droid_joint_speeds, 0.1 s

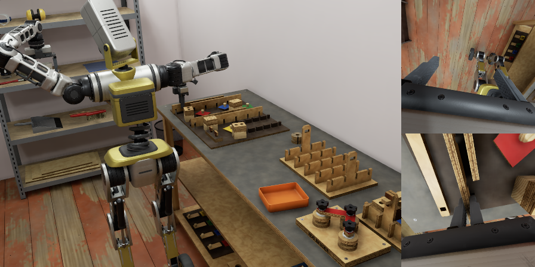R joints 90 74 -106 104 -93 75 121, 397 -378 899, 0 1 -100, -100 0 0, 9. L joints -1 127 27 109 134 -97 32, 319 316 1221, 0 0 -100, 0 -100 0, 110. Torso joints 437. Base. Camera -1707 365 1713, 85 -34 -41, -39 -92 -6

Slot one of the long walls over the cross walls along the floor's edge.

[-0.03, -0.13, 0.03, 0.18, -0.06, 0.01, 0.32, 1.00, 0.00, 0.00, 0.00, 0.00, 0.00, 0.00, 0.00, 0.00, 0.000, 0.000, 0.000, 0.00]
